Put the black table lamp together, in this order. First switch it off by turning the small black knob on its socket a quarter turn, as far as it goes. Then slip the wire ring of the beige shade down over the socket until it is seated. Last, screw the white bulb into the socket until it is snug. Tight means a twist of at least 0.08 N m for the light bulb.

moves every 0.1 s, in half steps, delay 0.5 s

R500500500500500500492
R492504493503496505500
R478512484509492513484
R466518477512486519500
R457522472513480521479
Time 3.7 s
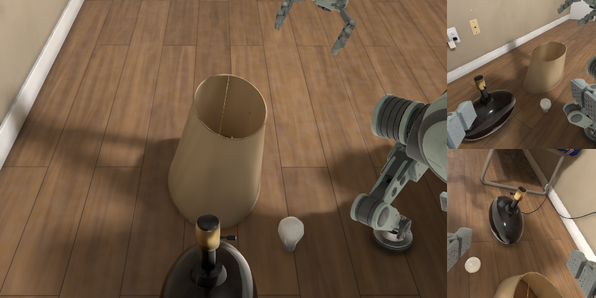C537 R544623510455548425411476539116e541515566 L584617395435532568569489571116e695614398

R457524472514476520500
R461522472515474517494
R466520472514472515500
R469520473514472515496
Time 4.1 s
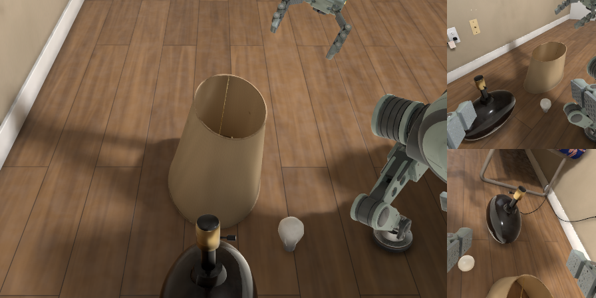C537 R541625508455548425411469534112e541515567 L584617395435532568569489571116e695614398

R473520473513472513500
R478520473511470512496
R479518472511470512500
R481518471512470514497
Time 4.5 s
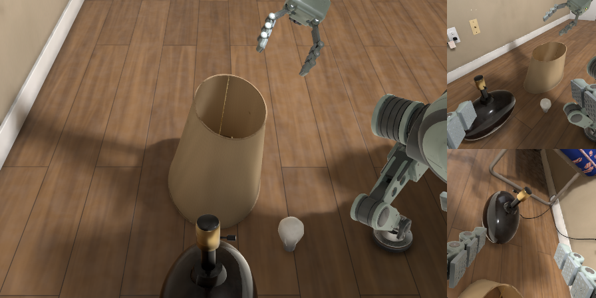C537 R532630501462550422412454513090e542517568 L584617395435532568569489571116e695614398

R485518470509470513500
R486520469507470514496
R486520467508470516500
R489522465506470517495
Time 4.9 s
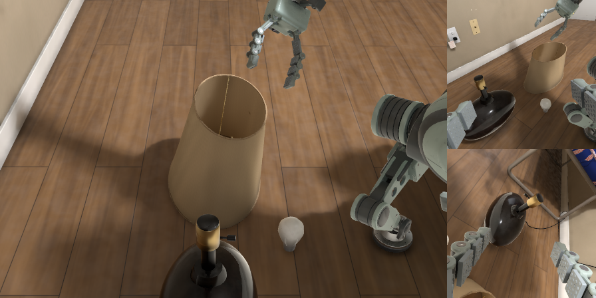C537 R526634495475554419418444488082e541519568 L584617395435532568569489571116e695614398

R491524460505472518500
R493526454502474521494
R493528450500478527500
R496532444497486530500
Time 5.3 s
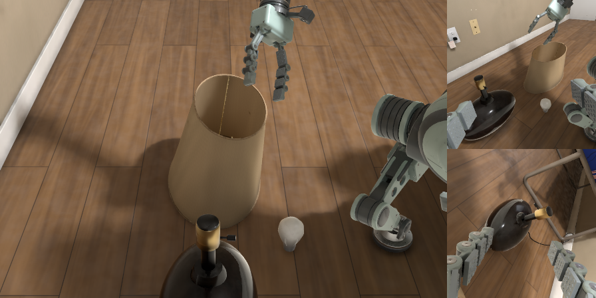C537 R522639488488557419430437466074e541524569 L584617395435532568569489571116e695614398

R498532438495496534500
R502532438492504533500
R507532443494510532500
R510530448493514530500
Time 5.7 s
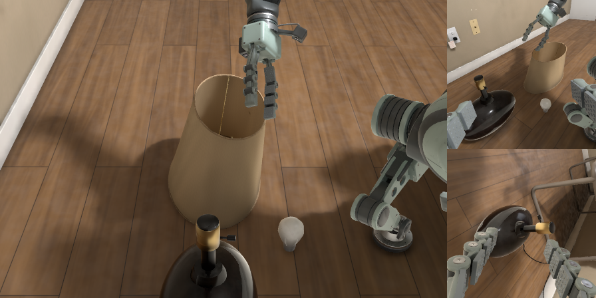C537 R520644479497558419449429451063e542536572 L584617395435532568569489571116e695614398

R511528450493518530500
R511530450495522530500
R510532448497522529500
R508532445497522529500
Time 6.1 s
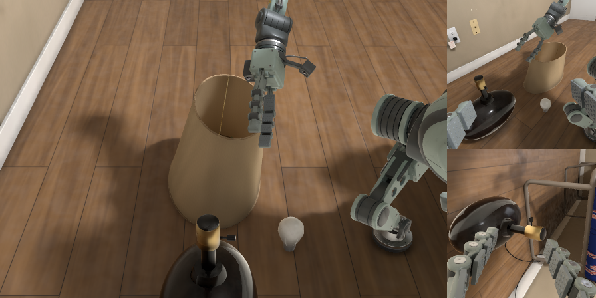C537 R520651465484553416469417453063e549558575 L584617395435532568569489571116e695614398

R504534437497522529500
R498538429499520530500
R488536428500518522500
R477530433499514512500
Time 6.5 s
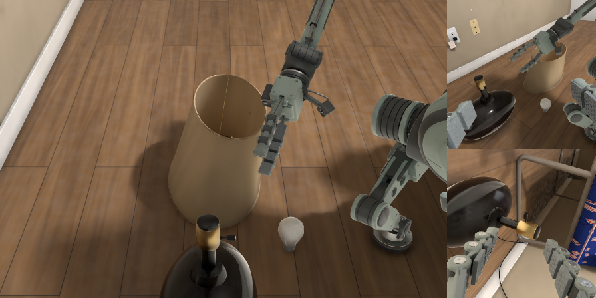C537 R522658454461543418483410460063e576591574 L584617395435532568569489571116e695614398

R478518453498508505500
R490506480
R498500496
hold
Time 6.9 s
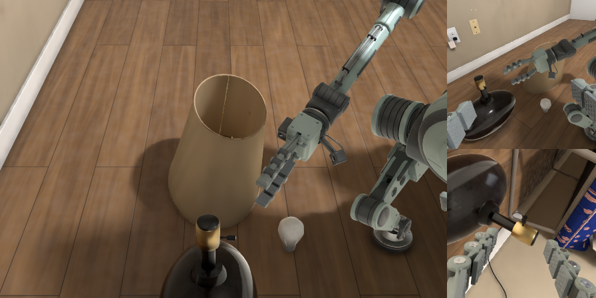C537 R521666440441531425497407463063e605615551 L584617395435532568569489571116e695614398

R500498500500500500479
R490502489
R475506472500502500469
R468508463
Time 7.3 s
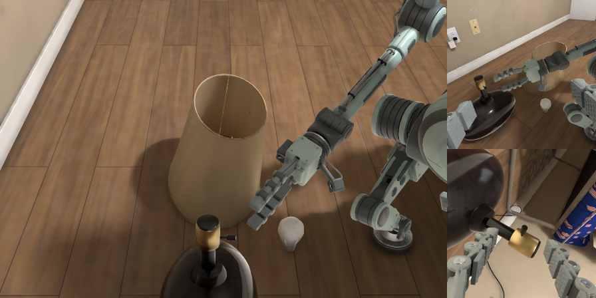C537 R518670432436528428499407464063e611621534 L584617395435532568569489571116e695614398

R466510463500500500473
R469512466
R475510472
R485508483
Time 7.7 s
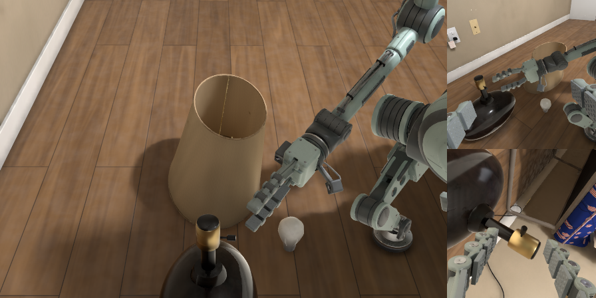C537 R516670430436528429499407464060e610622533 L584617395435532568569489571116e695614398

R494502492
hold
R500498500500500500472
hold
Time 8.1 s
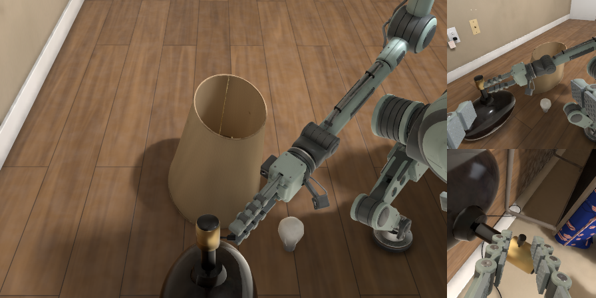C537 R509672422436528429499407464028e603623524 L584617395435532568569489571116e695614398

hold
hold
hold
hold
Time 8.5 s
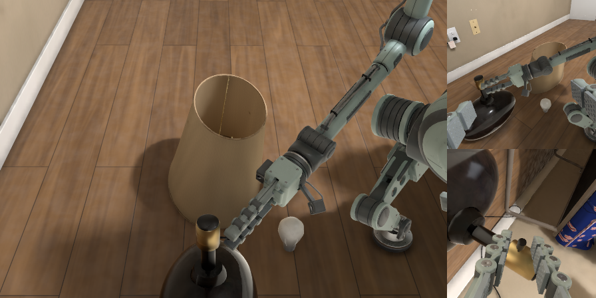C537 R507673421436528429499407464028e601623522 L584617395435532568569489571116e695614398

hold
hold
hold
hold
R500500500515500499500
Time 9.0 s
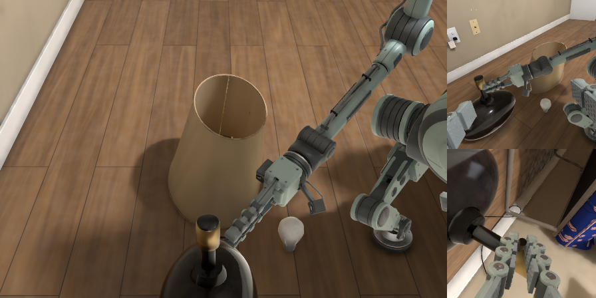C537 R507673421436528429499407464010e601623522 L584617395435532568569489571116e695614398

R502500499531500500500
R502498499538500499500
R500500500536500500500
R499500498534500501500
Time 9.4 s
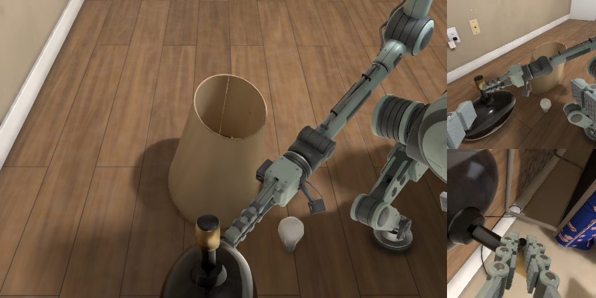C537 R507673421436528429499407464010e601623522 L584617395435532568569489571116e695614398

R500500500536500500500e490500480
R502500499536500500500
R499500498536500500500
R499500498536500500500
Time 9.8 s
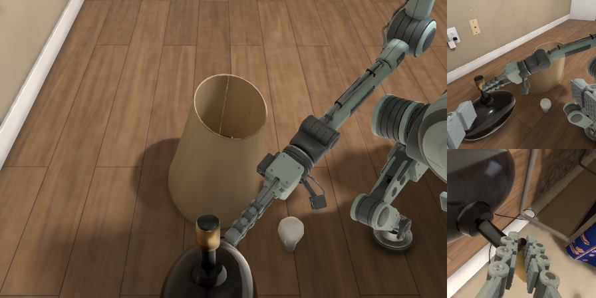C537 R507672420436545437497417444010e601624521 L584617395435532568569489571116e695614398

R501500497536500500500
R499500498535498498500
R499500498535498498500
R501502497535500498500
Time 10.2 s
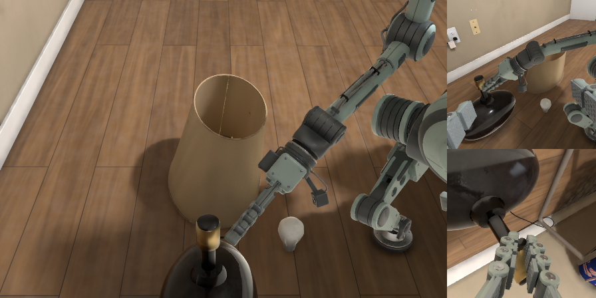C537 R508672420436561452497436423010e600624516 L584617395435532568569489571116e695614398

R501502497535500498500
R501502497537500497500
R501502497537500497500
R501502497537500497500
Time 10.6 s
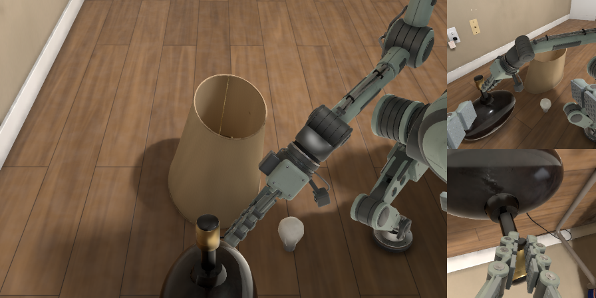C537 R507672420437572471496460409010e597623507 L584617395435532568569489571116e695614398

R499502498537500497500
R499502498535498498500
R502502499535498498500
R501504497537500497500
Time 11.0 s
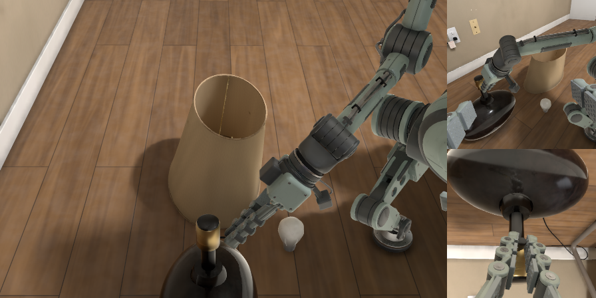C537 R507672419438578492496487401010e592621497 L584617395435532568569489571116e695614398

R501504497537500497500
R501504497535500498500
R499504498532500497500
R500502500519500497500
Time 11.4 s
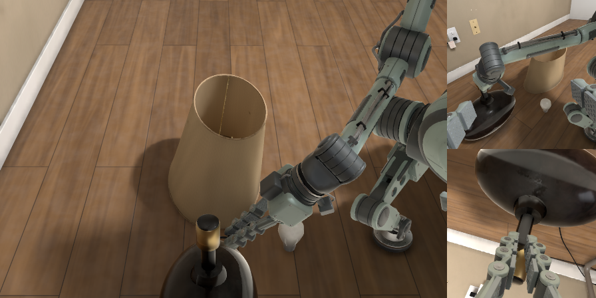C537 R507672419438578514496515401010e587617485 L584617395435532568569489571116e695614398

R500502500505500497500
hold
hold
R500502500500500500534
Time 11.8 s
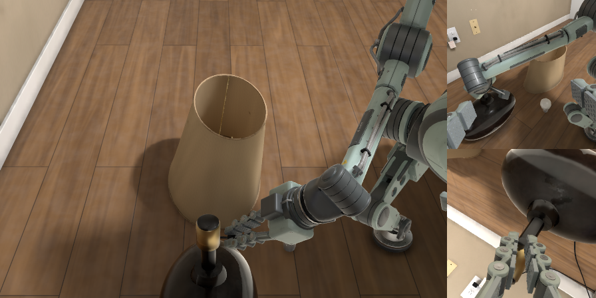C537 R507672418439571535496542409010e582610472 L584617395435532568569489571116e695614398

hold
hold
hold
hold
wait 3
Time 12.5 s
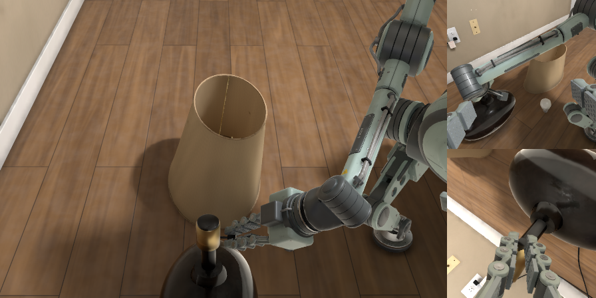C537 R507672418439569539496547412010e580606468 L584617395435532568569489571116e695614398

R499496498
R497478495490504503500
R495456489479508508500
R479432490476508514500
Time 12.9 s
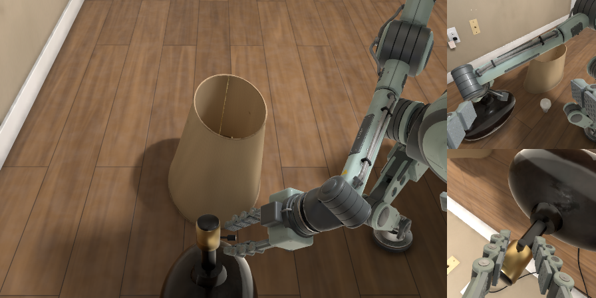C537 R508672418439569539496547412039e580606468 L584617395435532568569489571116e695614398

R462414497475506517500e489516532
R452408506473506518500e482514536
R448410513473506518500e484512535
R446414523473506518500e486514539
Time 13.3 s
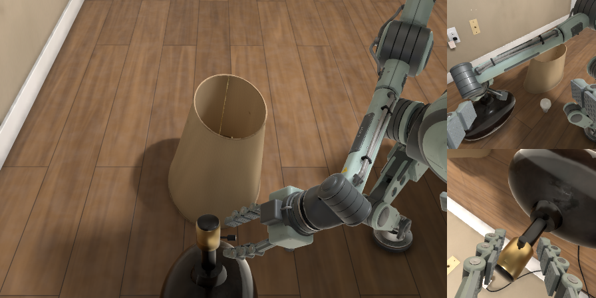C537 R507670417439570538495544410044e581607469 L584617395435532568569489571116e695614398

R447420533471504517500e488516547
R452428542471502517500e492518555
R454436550469504518500e495518561
R460448558468504516500
